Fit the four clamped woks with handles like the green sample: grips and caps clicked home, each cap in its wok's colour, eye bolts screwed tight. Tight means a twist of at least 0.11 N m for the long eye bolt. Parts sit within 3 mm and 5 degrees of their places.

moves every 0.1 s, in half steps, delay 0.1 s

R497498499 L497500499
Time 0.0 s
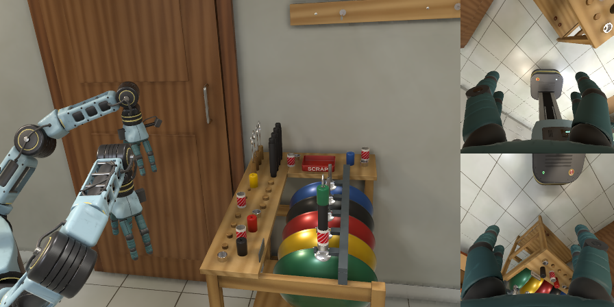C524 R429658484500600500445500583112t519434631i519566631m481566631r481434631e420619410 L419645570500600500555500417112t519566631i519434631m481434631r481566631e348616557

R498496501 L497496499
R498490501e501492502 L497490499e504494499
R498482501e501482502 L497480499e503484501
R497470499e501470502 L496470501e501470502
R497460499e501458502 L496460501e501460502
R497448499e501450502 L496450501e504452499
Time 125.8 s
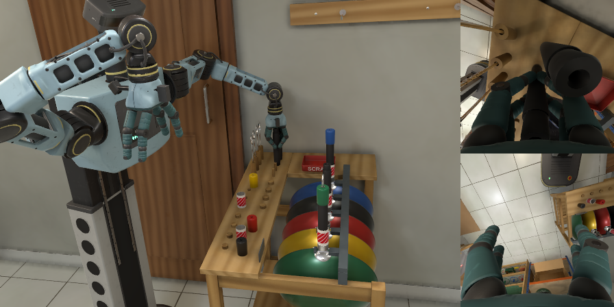C524 R457587467500600500544500590112t519434631i519566631m481566631r481434631e388561449 L532686686500600500599500513000t519506632i519491632m481490632r481509632e464597680

L497472499t500495498i500506497m500505498r500494498
L499446498t500491496i500511494m500510495r500487495
L500418494t500487494i500517491m500515492r500481492
L504404483t500487494i500517491m500515492r500483492e474498505
L512416457500498500500
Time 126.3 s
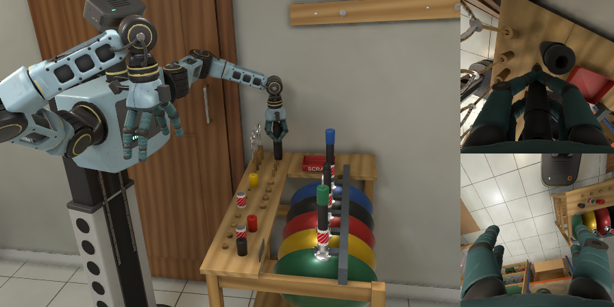C524 R457587467500600500544500590112t519434631i519566631m481566631r481434631e388561449 L533678686500600500599500513000t519505631i519493631m481494631r481506631e461596681

L524438429500496500500i500517491
L537452394500494500500t499489494
L547456369500492500500
L552454350500492500500
L554454343498490501500
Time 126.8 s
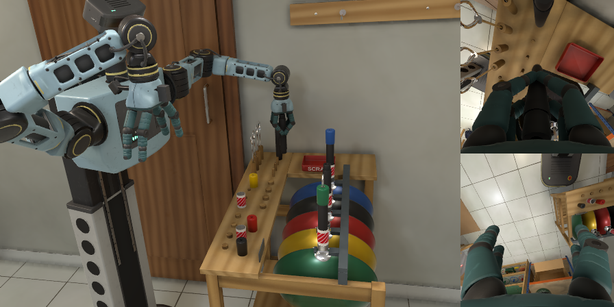C524 R457587467500600500544500590112t519434631i519566631m481566631r481434631e388561449 L539665668500600501599499516000t519504631i519493631m481494630r481505630e464596680

L553452341498490501500
L553452341498490501500
L555456340499492498500
L556462338499492498500
L556474338499492498500e606494419
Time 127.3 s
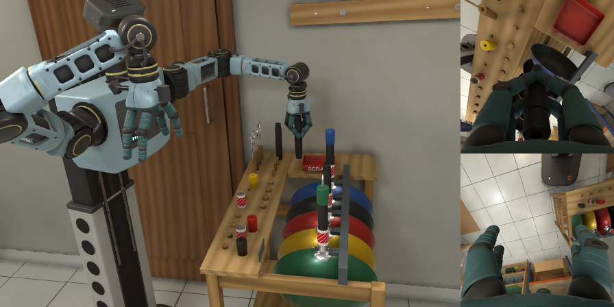C524 R457587467500600500544500590112t519434631i519566631m481566631r481434631e388561449 L551656635500600501597500523000t519504631i519493631m481494630r481505630e482596673

L554488338498492501500e604492407
L551498348497492499500e592494403
L545506365499492498500e578498406
L534506397499494498500e556502423
L522506429499496498500e538502443
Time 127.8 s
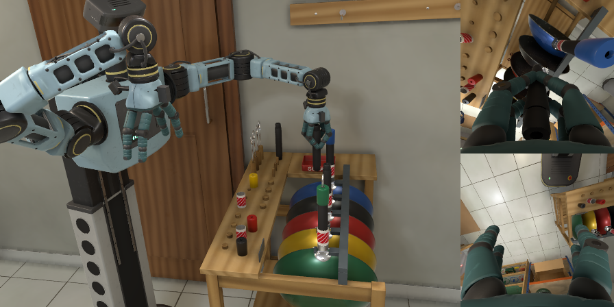C524 R457588467500600500544500590112t519434631i519566631m481566631r481434631e388560449 L562655604500600501596500529000t519504631i519493631m481494630r481505630e502595654

L512502463e520502467
Le509500484
hold
hold
hold
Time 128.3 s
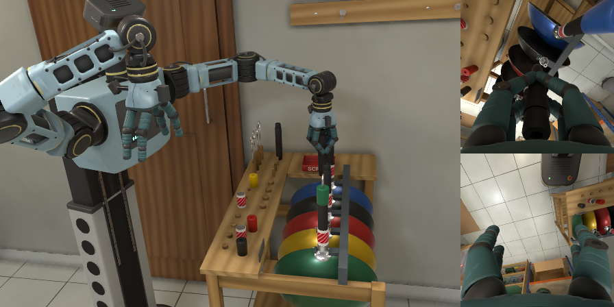C524 R457587467500600500544500590112t519434631i519566631m481566631r481434631e388561449 L565656597500600500595500530000t519504631i519493631m481494630r481505630e506595647

hold
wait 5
L503500503
L511502507
L523506510
L532510511
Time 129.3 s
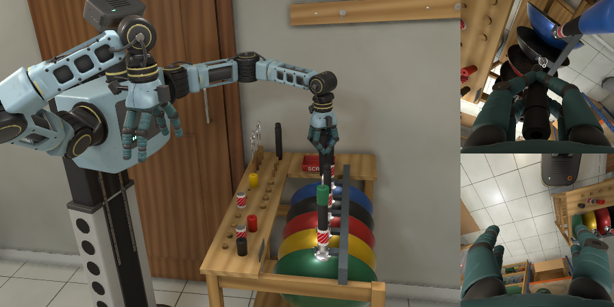C524 R457587467500600500544500590112t519434631i519566631m481566631r481434631e388561449 L566656598500600500596500530000t519504631i519493631m481494630r481505630e507595647

L527514509
L517514506
L506518504
L499526503
L496538501
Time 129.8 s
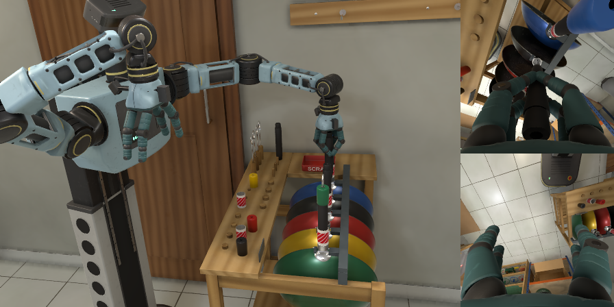C524 R457587467500600500544500590112t519434631i519566631m481566631r481434631e388561449 L571659599500600500595500530000t519504631i519493631m481494630r481505630e508596644

L498552501
L498562501
L497568499
L497562499
L496552501
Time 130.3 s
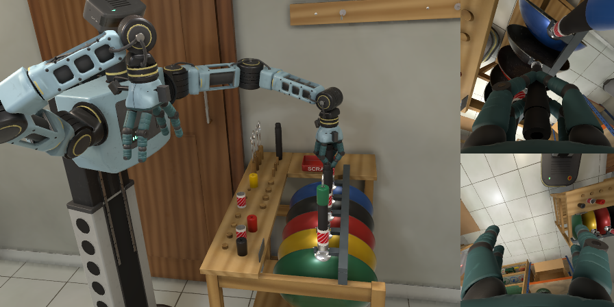C524 R457587467500600500544500590112t519434631i519566631m481566631r481434631e388561449 L571671599500600500595500530000t519504631i519493631m481494630r481505630e509600643

L496544501
L498538501
L496542501
L498542501
L501534502
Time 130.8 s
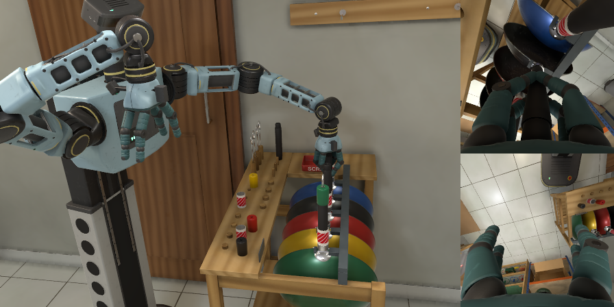C524 R456587467500600500544500590112t519434631i519566631m481566631r481434631e388561449 L570679599501600500595499530000t519504631i519493631m481494630r481505630e509603641

L498526501
hold
L498524501
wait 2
L498518501
L498510501
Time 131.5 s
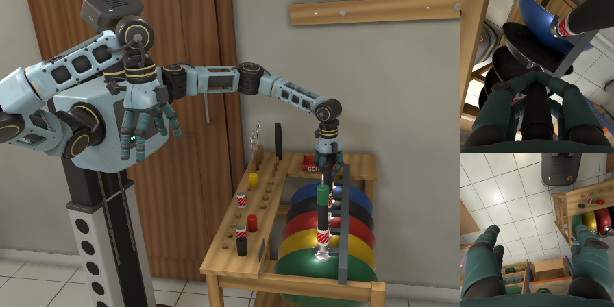C524 R456587467500600500544500590112t519434631i519566631m481566631r481434631e388561449 L570679599500600500595500530000t519504630i519493631m481494630r481505630e509604640

L498500501
L498492501
hold
hold
hold
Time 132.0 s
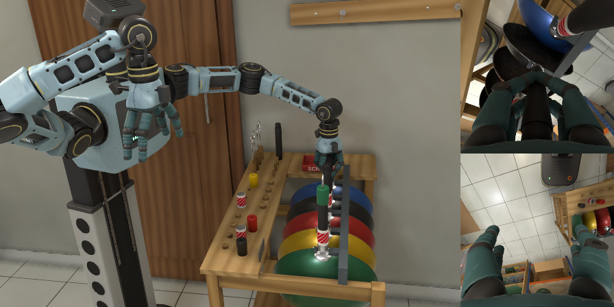C524 R457587467500600500544500590112t519434631i519566631m481566631r481434631e388561449 L571679599500600500596500530000t519504630i519493631m481494630r481505630e509604641

hold
L497494499
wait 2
L497496499t499492496i500514493m500511494r500489494
L497498499t499505500i500500498m500498499r500503499
Lt499520501i500484500m500483501r500518501
L498496501t499524501i500478500m500478501r500523501
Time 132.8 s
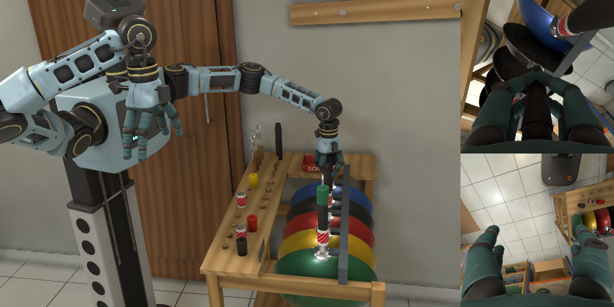C524 R457587467500600500544500590112t519434631i519566631m481566631r481434631e388561449 L571679599500600500595500530000t519507631i519492631m481492630r481507630e509603641

L498488501t500521500i500477500m500478501r500522501
L498476501t500509499i500488500m500488500r500511500
L498446501i500496500m500496500
L496414501t500499500
L496384501e497456514
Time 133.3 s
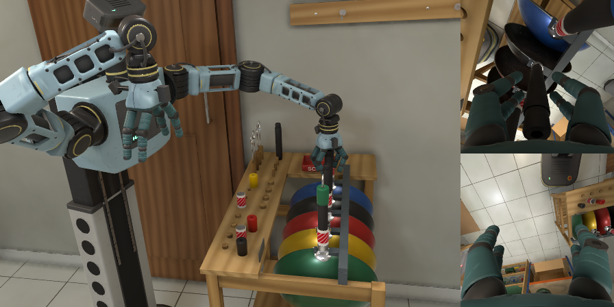C524 R457587467500600500544500590112t519434631i519566631m481566631r481434631e388561449 L571673599500600500595500530043t518530631i519470631m481470631r481529631e509602642

L494370500
L485390501
L469424503
L438474506
L409514509
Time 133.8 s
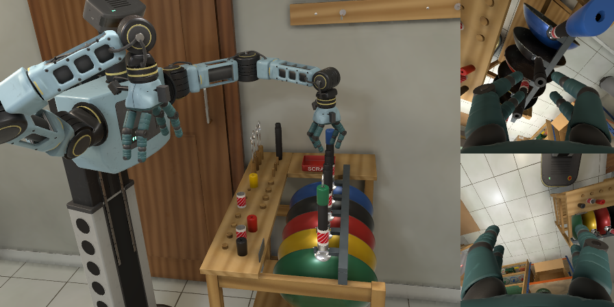C524 R457587467500600500544500590112t519434631i519566631m481566631r481434631e388561449 L568652599501600500595499530042t518529631i519470631m481471631r481529631e507594646

L378546512
L356562514
L342570513
L338574512
L338574512
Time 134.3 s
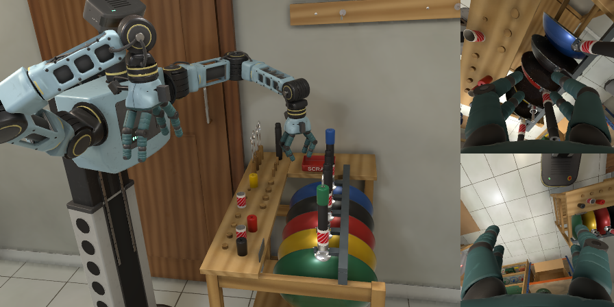C524 R457587467500600500544500590112t519434631i519566631m481566631r481434631e388561449 L542662602502600500595498530042t518529631i519470631m481471631r481529631e497596661

L338574512
L336574513
L340572513
L353566513
L373556510
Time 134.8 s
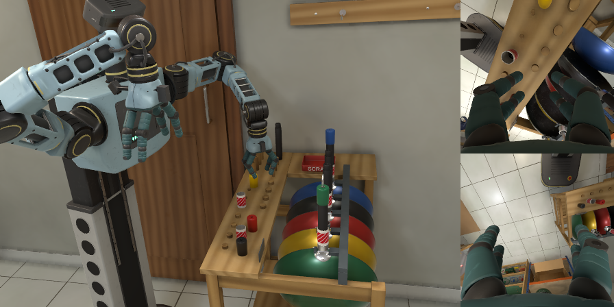C524 R457587467500600500544500590112t519434631i519566631m481566631r481434631e388561449 L510678605501600501595498530042t518529631i519470631m481471631r481529631e484598671

L408540507
L439526504
L467512502
hold
hold
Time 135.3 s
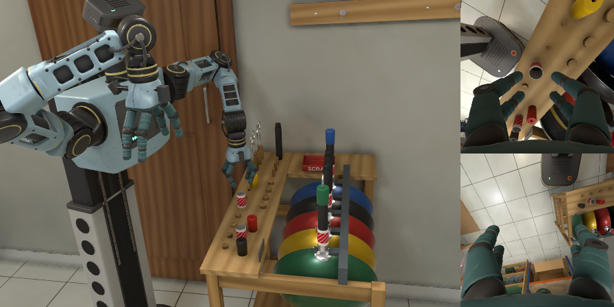C524 R457587467500600500544500590112t519434631i519566631m481566631r481434631e388561449 L495684606501600500596499530042t518529631i519470631m481471631r481529631e480598674

L498500501
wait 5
L498500501
hold
L500502500
hold
hold
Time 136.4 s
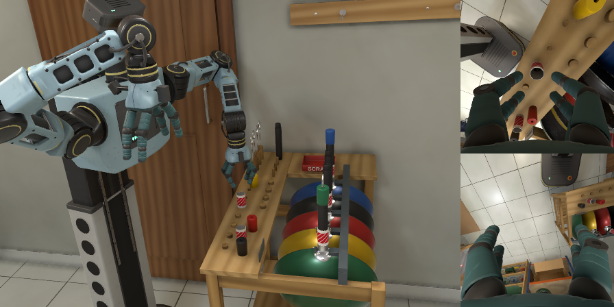C524 R457587467500600500544500590112t519434631i519566631m481566631r481434631e388561449 L495685606500600500595500530042t518529631i519470631m481471631r481529631e480598674

L498498501
hold
L498508501t500495500i500505500m500505500r500495500
L499528503
L499550503t500495500i500505500m500505500r500495500
L498570501t500495500i500505500m500505500r500494500
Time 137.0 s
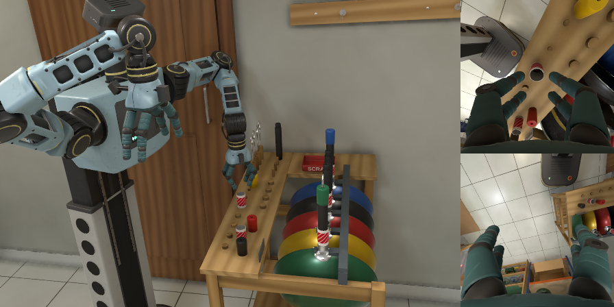C524 R457587467500600500544500590112t519434631i519566631m481566631r481434631e388561449 L495687606500600500595500530034t518525631i519474631m481475631r481526631e480599673

L496572501t500495500i500505500m500505500r500494500
L496562501t500495500i500505500m500505500r500494500
L496540501t500495500i500505500m500505500r500494500
L498520501t500495500i500505500m500505500r500494500
L498508501t500495500i500505500m500505500r500494500
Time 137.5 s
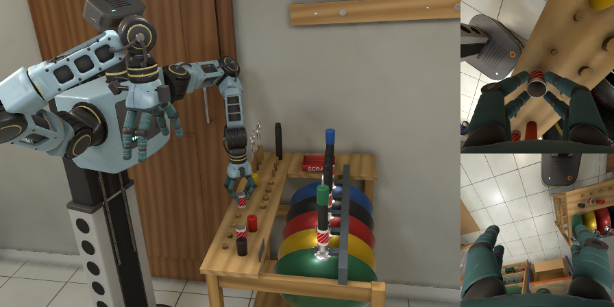C524 R457587467500600500544500590112t519434631i519566631m481566631r481434631e388561449 L495700606500600500595500530019t518517631i519481631m481482631r481517631e486603670

Lt500495500i500505500m500505500r500494500
L498500501t500495500i500505500m500505500r500494500
Lt500497500i500503500m500505500r500497500
Lt500498499i500505498m500505498r500495498
Lt500495498i500510496m500509496r500491496
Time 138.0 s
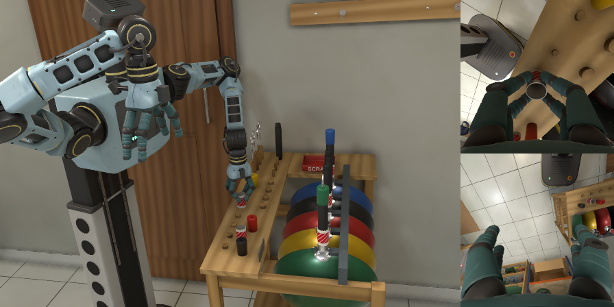C524 R457587467500600500544500590112t519434631i519566631m481566631r481434631e388561449 L494700606500600500595500530010t519511631i519486632m481487632r481512632e486603669

L498492501t500492496i500513494m500512494r500487493
L498480501r500488494
L504460500
L515438499500498500500i500510496r500490496
L535424497500494500500
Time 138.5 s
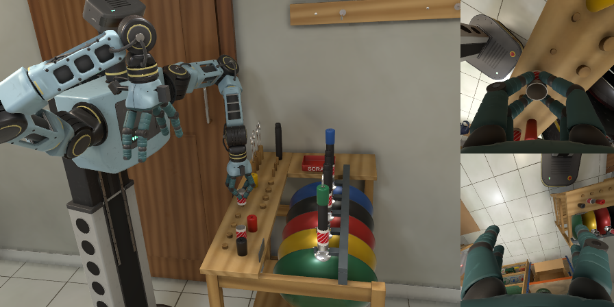C524 R457587467500600500544500590112t519434631i519566631m481566631r481434631e388561449 L495696606500600500595500530005t519510630i519489630m481489630r481509630e485602670

L562420494500490500500
L589416492500484500500
L614408491500480500500
L628400488500478500500
L636396487500478500500e543488471
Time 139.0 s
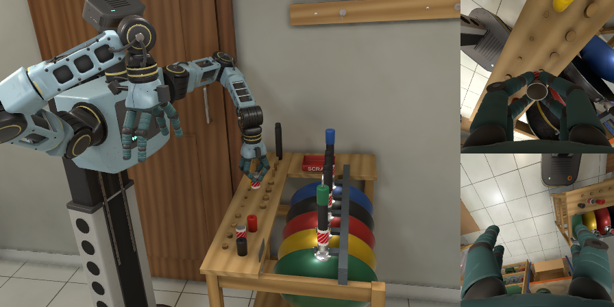C524 R457587467500600500544500590112t519434631i519566631m481566631r481434631e388561449 L511679605500600500592500539005t519509630i519489630m481489630r481509630e483599672

L638394486500478500500e552486463
Re500496500 L638392486500478500500e558480455
L638392486499476498500
L638392486499476498500
L636392487499476498500
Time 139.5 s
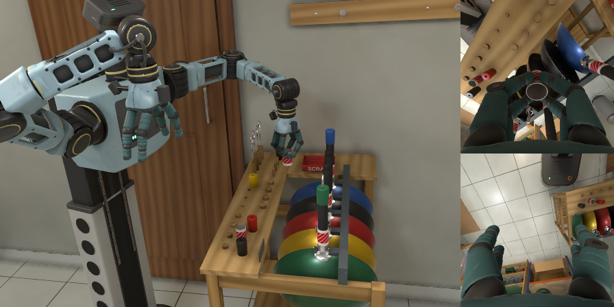C524 R457588467500600500544500590112t519434631i519566631m481566631r481434631e388560449 L540658602499600500585501553005t519509630i519489630m481489630r481509630e493596664

L636394487501478497500
L626402489501480497500
L609414489501482497500e550470417
L580434491501486497500e538472430
L552456495501490497500e524480450
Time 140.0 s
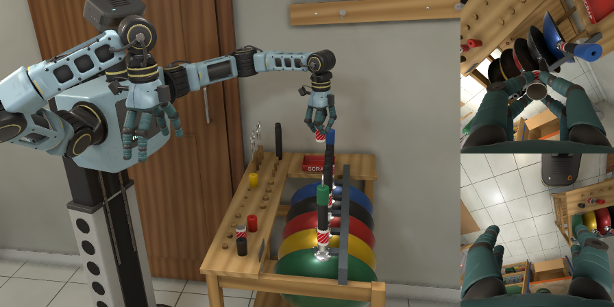C524 R457588467500600500544500590112t519434631i519566631m481566631r481434631e388560449 L566638599499600499576501565005t519509630i519489630m481489630r481509630e506591649

L527476498e511488472
L511490502
hold
hold
hold
hold
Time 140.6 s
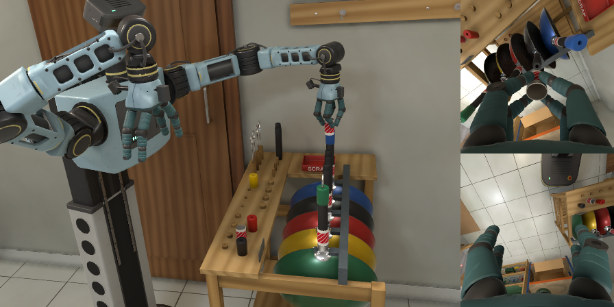C524 R457587467500600500544500590112t519434631i519566631m481566631r481434631e388561449 L571634599500600500574500567005t519509630i519489630m481489630r481509630e509588642

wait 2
L496512501i501510496m501509497r501490496
L496526501
L495552504
L495570504
L495570504t499495498i501510496m501510496r501490496
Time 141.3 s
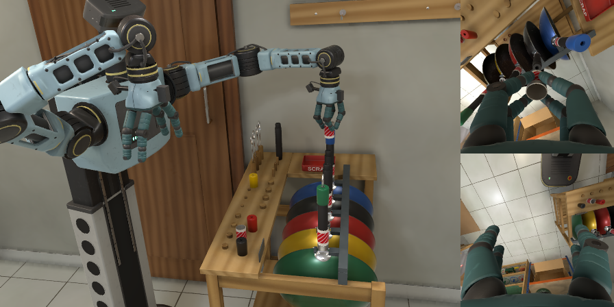C524 R457587467500600500544500590112t519434631i519566631m481566631r481434631e388561449 L571638599500600500574500567005t519509630i519488630m481489630r481509630e508589643

L496558501
L496546501
L496540501
L496538501
L498536501
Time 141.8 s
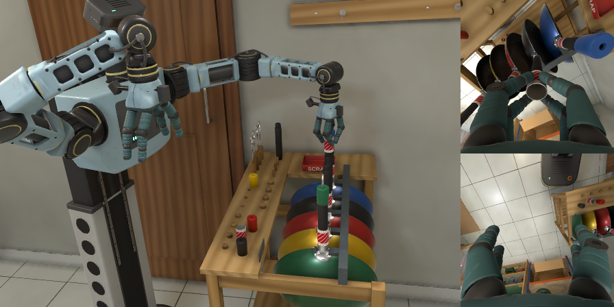C524 R457587467500600500544500590112t519434631i519566631m481566631r481434631e388561449 L571650599500600500574500567005t519510630i519489630m481489630r481509630e508594644

L498538501
L498540501499500498500
L496542500494500496500
L496542500489500489500
L494542502480500480500i501510496m501510496r501490496
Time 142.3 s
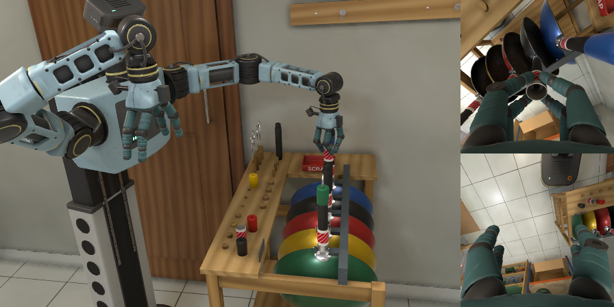C524 R457587467500600500544500590112t519434631i519566631m481566631r481434631e388561449 L571658599500600500574500567005t519510630i519489630m481489630r481509630e508596644

L495542504470500473500i501510496m501510496r501490496
L493544505461500465500i501510496m501510496r501490495
L493548505458500462500i501510496m501510495r501490495
L493552505455500461500i501509497m501510495r501489495
L495554504456500463500i501509496m501510495r501489494
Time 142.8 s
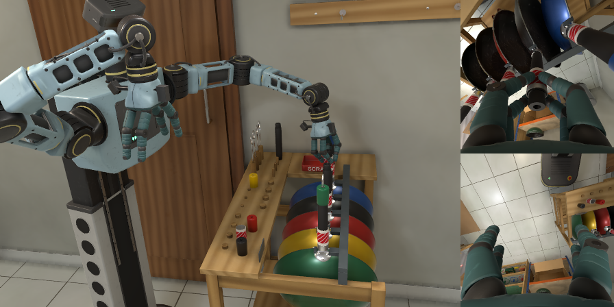C524 R457587467500600500544500590112t519434631i519566631m481566631r481434631e388561449 L570667600519596480574499567004t519509630i519489630m481489631r481510631e500600656

L494556502462500467500i501510496m501510495r501488494
L494560502470500473500i501510496m501510495r501488494
L496564501480500482500i501511496m501510495r501487494
L496568501487500488500i502511497m502510495r502487494
L498564501i502511497m502511495r502486493
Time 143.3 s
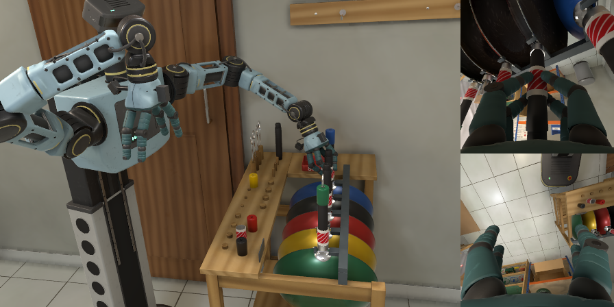C524 R457587467500600500544500590112t519434631i519566631m481566631r481434631e388561449 L570678600537583459574500567010t520513630i519486629m481488631r481512632e493602664

L498556501i502511497m502512494r502486493
L497542499i502511497m502513494r502485493
L497532499i502511497m502514494r502485493
L497520499i502511497m502514494r502485493
L497512499i502512497m502514494r502485493
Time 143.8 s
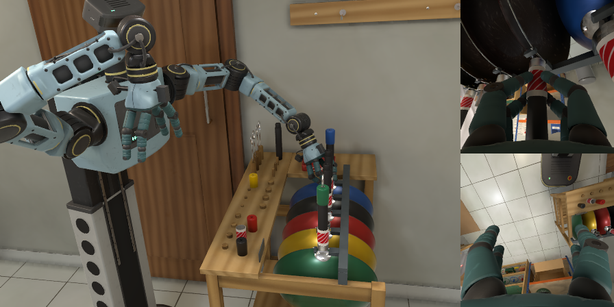C524 R457587467500600500544500590112t519434631i519566631m481566631r481434631e388561449 L570688600539582457574500568010t520512630i519486630m481486631r481513632e494605662

Li502511497m502514494r502485493
Li502511497m502514494r502485493
Li502511497m502514494r502485493
Li502511497m502514494r502485493
Li502511497m502514494r502484493
Li502511497m502514494r502484493
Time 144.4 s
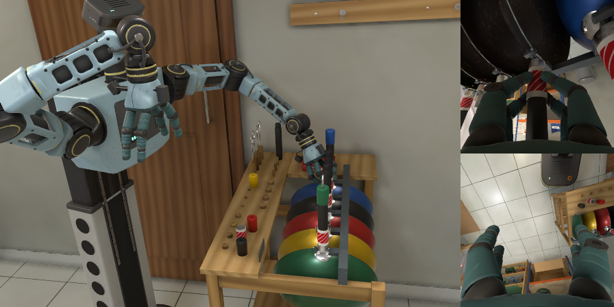C524 R456587467500600500544500590112t519434631i519566631m481566631r481434631e388561449 L570688600540581457574500568010t520512630i519486630m481486631r481513632e494605662

Li502511497m502514493r502484492
Li503511497m503514493r503484492
Li502510497m502514494r502485493
L497510499t499496499i501505499m501507498r501493497
L497508499t500501500i500499500m500500501r500501500
Lt500503500i500497500m500498500r500502500
Lt500505500i500495500m500496499r500504499
Lt499512501i500487501m500489499r500513499
Lt499517501i500482501m500485499r500517499
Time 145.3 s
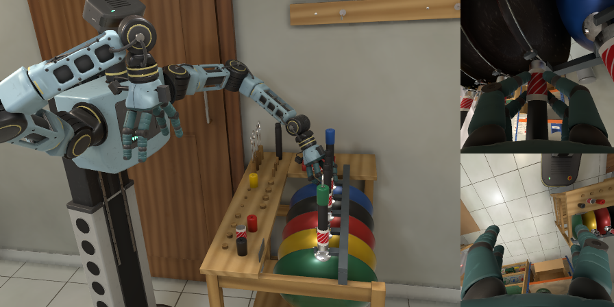C524 R457587467500600500544500590112t519434631i519566631m481566631r481434631e388561449 L570689600540581457574500567019t520517630i519482630m481482632r481518632e494606662

L498492501t499511500i500488501m500489499r500512499
L498482501i500496501m500495500r500504500
L498460501503500501500t499500500i500501500
L500432500503500503500t500499500m500501500
L501412497513500512500r500499500
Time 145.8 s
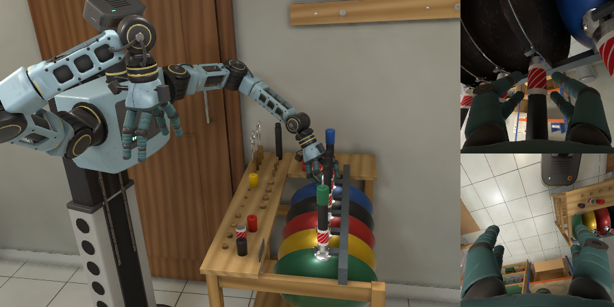C524 R457587467500600500544500590112t519434631i519566631m481566631r481434631e388561449 L570685600539581457574500567044t518530631i519470631m481470631r481530631e493605663

L502406495529500525500e521472483
L503406492546500542500
L506408493562500556500
L505402492562500556500
L503394492552500547500
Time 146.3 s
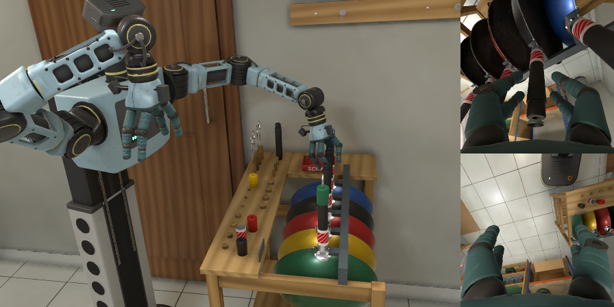C524 R457587467500600500544500590112t519434631i519566631m481566631r481434631e388560449 L571668600518596480574500567042t519529631i519470631m481471631r481530631e499600658

L496394501535500531500
L489402517520500518500
L478418545
L469432576
L461442607503500501500
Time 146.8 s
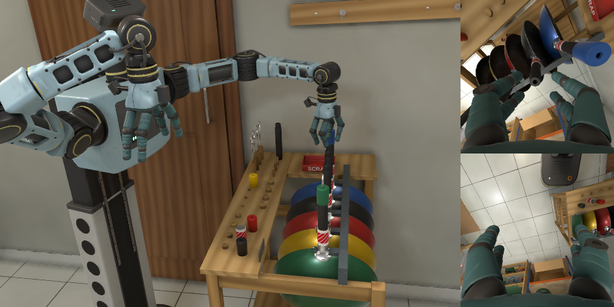C524 R457587467500600500544500590112t519434631i519566631m481566631r481434631e388561449 L569648603500600499574500567042t519529631i519470631m481471631r481530631e506594647

L453442631
L448448646
L443458654
L442480657
L441504659
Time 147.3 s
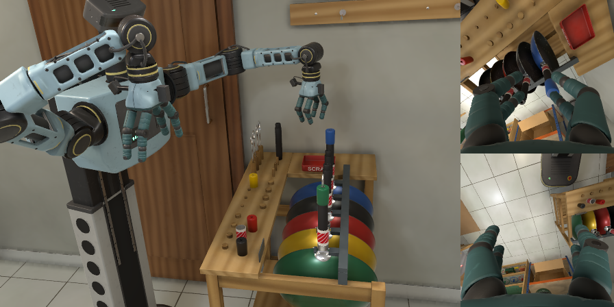C524 R457587467500600500544500590112t519434631i519566631m481566631r481434631e388561449 L560638631501600500574500567042t519529631i519470631m481471631r481530631e493593664

L441526659
L441542659
Re502502499 L442548659e415518541
L442552657
L442552657
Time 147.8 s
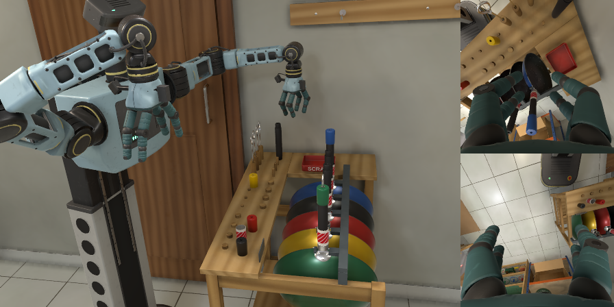C524 R457587467500600500544500590112t519434631i519566631m481566631r481434631e388561449 L548644663500600500574500567042t519529631i519470631m481471631r481530631e475595676

L441552655
L446548645
L452542627
L462532598e478508504
L474520566
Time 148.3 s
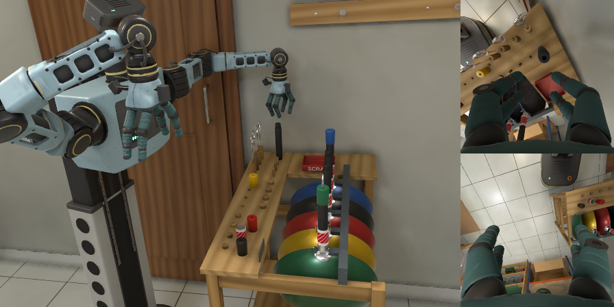C524 R457587467500600500544500590112t519434631i519566631m481566631r481434631e388561449 L538655693500600499574501567042t519529631i519470631m481471631r481530631e463597680

L486510535
hold
hold
L497498499
hold
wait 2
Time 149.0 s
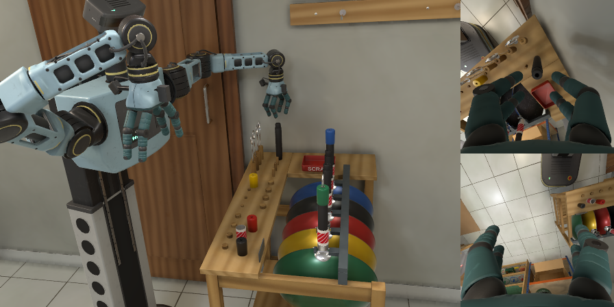C524 R457587467500600500544500590112t519434631i519566631m481566631r481434631e388561449 L535657700500600500574500567042t519529631i519470631m481471631r481530631e461598681

hold
hold
L497496497
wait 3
L497500499t500499500i500501500m500501500r500498500
L497512499t500495500i500505500m500505500r500494500
L497528499
